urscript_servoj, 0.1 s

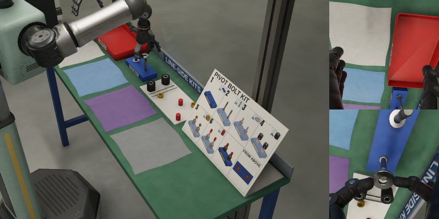R joints 105 16 -119 76 -68 19 141, 620 -120 117, 1 0 -100, 99 16 1, 28, tips 0 -25 129, 23 91 139, 0 21 130, -23 82 143. L joints 121 36 -127 84 -76 26 -58, 597 302 221, -1 0 -100, 98 -20 -1, 126, tips 0 76 145, 23 -74 147, 0 -74 147, -23 -74 147. Torso joints 743. Base. Camera -494 -1448 1224, 52 56 -64, 73 -68 0
servoj([1.8288, 0.2780, -2.0785, 1.3284, -1.1921, 0.3342, 2.4626]) # right
rq_move(198) # right
set_thumb([0.000, -0.025, 0.129]) # right
set_index([0.023, 0.091, 0.139]) # right
set_middle([0.000, 0.021, 0.130]) # right
set_ring([-0.023, 0.082, 0.143]) # right
servoj([2.1176, 0.6323, -2.2137, 1.4746, -1.3180, 0.4622, -1.0148]) # left
rq_move(0) # left
set_thumb([0.000, 0.076, 0.145]) # left
set_index([0.023, -0.074, 0.147]) # left
set_middle([0.000, -0.074, 0.147]) # left
set_ring([-0.023, -0.074, 0.147]) # left
set_torso([0.743])
set_base([0.000, 0.000, 0.0000])

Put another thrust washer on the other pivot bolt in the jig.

servoj([1.8221, 0.2793, -2.0799, 1.3275, -1.1879, 0.3289, 2.4615]) # right
rq_move(228) # right
set_thumb([0.000, -0.021, 0.128]) # right
set_middle([0.000, 0.015, 0.128]) # right
